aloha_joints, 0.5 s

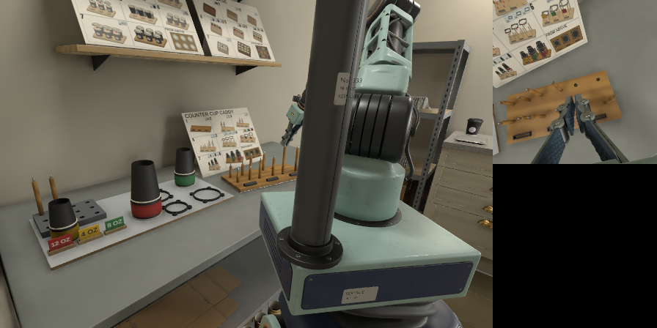R joints 38 49 37 87 -15 27 -29, 705 -76 171, 46 21 -86, 41 -91 0, 4. Torso joints 393. Camera -369 276 445, 93 -16 -33, -16 -99 4
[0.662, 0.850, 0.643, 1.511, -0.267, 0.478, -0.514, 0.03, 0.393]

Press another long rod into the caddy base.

[0.651, 0.898, 0.625, 1.513, -0.280, 0.430, -0.523, 0.00, 0.393]
